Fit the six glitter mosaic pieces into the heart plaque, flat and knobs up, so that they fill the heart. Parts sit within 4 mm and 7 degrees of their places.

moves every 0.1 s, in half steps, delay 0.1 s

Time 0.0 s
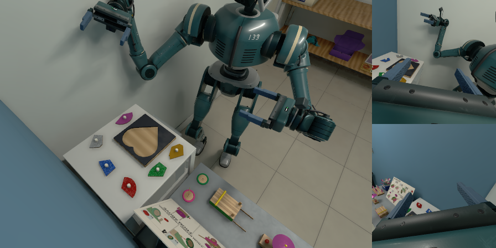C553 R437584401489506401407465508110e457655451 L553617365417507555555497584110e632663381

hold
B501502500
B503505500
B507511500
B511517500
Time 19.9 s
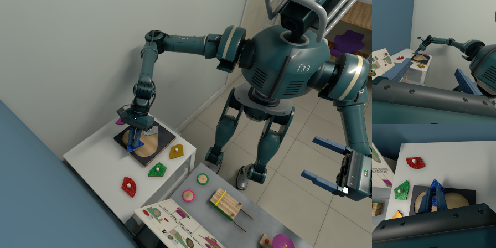C553 R454668353478581445407500536012e471622459 L585617316417507555555497583110e664663331

R534500521502460499500
R531500521502460499500
R528500518500460500500
R530500516500460500500
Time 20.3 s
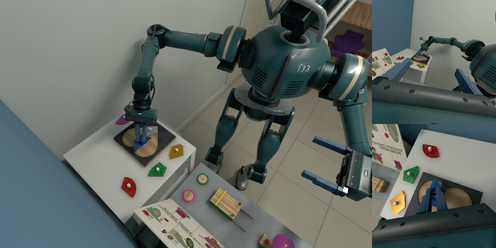C553 R462668357495581442400500508012e473619465 L585617316417507555555497583110e664663331

R526500515500460500500
R523500515500460500500
R519500513499460498500
R518500511502458499500
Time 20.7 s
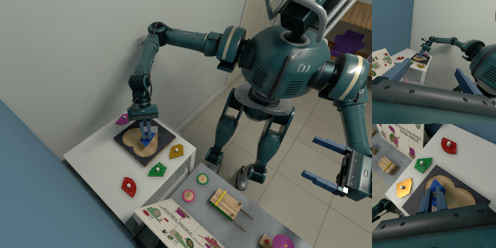C553 R467668361511581442402499480012e473618467 L585617316417507555555497583110e664663331

R516504510500458500500
R514508507500460500500
R511516507500464500500
R507522505500470500500
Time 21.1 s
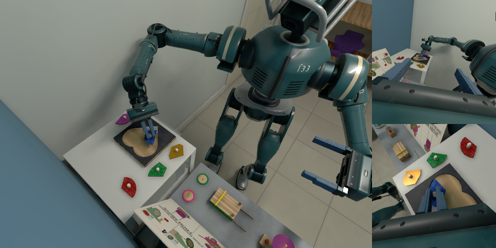C553 R471669363528581448412500452012e473619465 L585617316417507555555497583110e664663331

R505524503500480500500
R501520502500490500500
hold
R500504500
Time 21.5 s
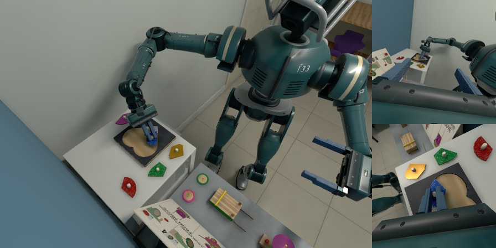C553 R472673363536581453421500439012e472621462 L585617316417507555555497583110e664663331

hold
hold
R500502500500498500500
R500504500
R499506498
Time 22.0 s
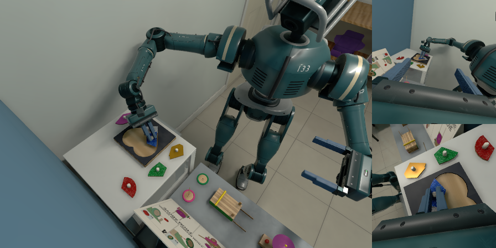C553 R472674363536581454422500438012e472622462 L585617316417507555555497583110e664663331

R499506498
R500506500
R501506502
R503506503
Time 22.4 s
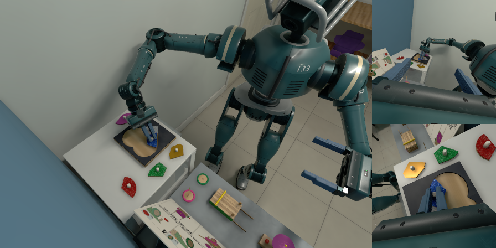C553 R472676363536581454422500438012e472622461 L585617316417507555555497583110e664663331

R503508503
R503508503
R501506502
hold
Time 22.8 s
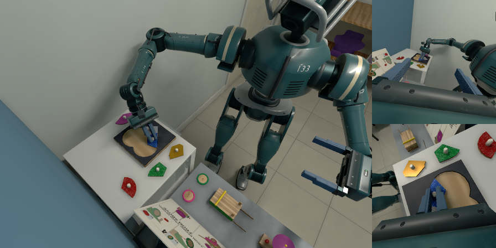C553 R472677364536581454422500438012e472622462 L585617316417507555555497583110e664663331

hold
hold
R500500500500500500520
hold
hold
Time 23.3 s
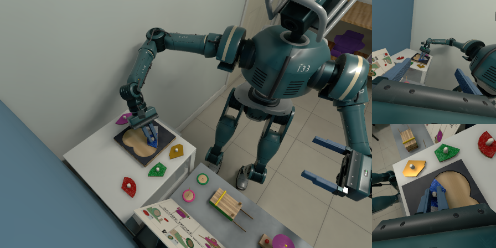C553 R472677364536581454422500438020e472622462 L585617316417507555555497583110e664663331

hold
hold
hold
R500492500
R500474500500502500500
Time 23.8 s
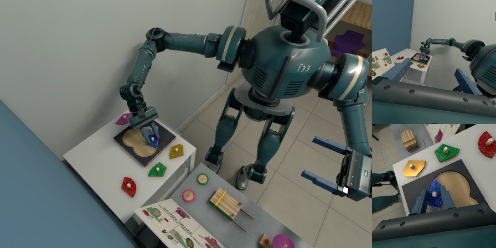C553 R472677364536581454422500438032e472622462 L585617316417507555555497583110e664663331

R502460490500508500500
R505460475500518500500
R509470455501528502500
R512482437501534502500
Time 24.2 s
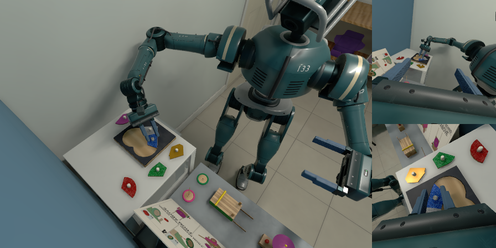C553 R472671362533581452418500443032e472621462 L585617316417507555555497583110e664663331

R516492426501538502500e489514454
R517502422503540500500e490516445
R516508426503540500500e492514444
R513516441500536500500e495514451
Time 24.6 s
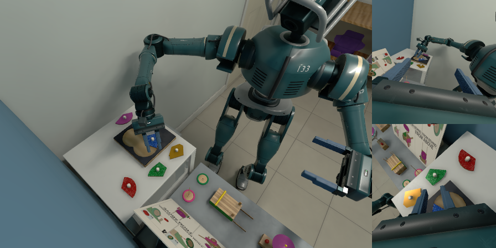C553 R476668345517582446405500470032e470624453 L585617316417507555555497583110e664663331

R507518459500528500500e498516467
R504516480500516500500e500510482
R500510494500508500500
hold
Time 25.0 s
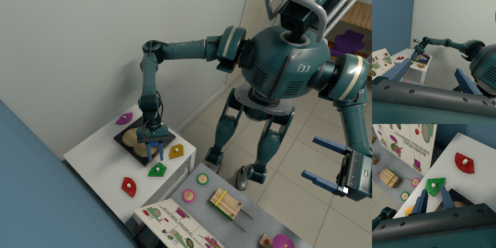C553 R478672338508582444401500486032e469627445 L585617315417507555555497583110e664663331

R498502501
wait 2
R502504490
R504508480
R505518475
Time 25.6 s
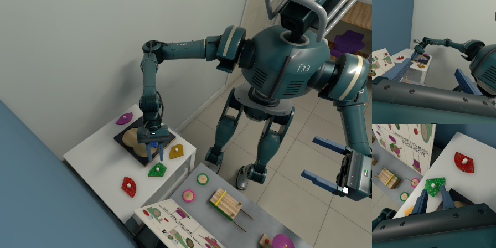C553 R477672338507582443401500487032e469627444 L585617316417507555555497583110e664663331

R505526475
R504530480
R504528486
R502522490
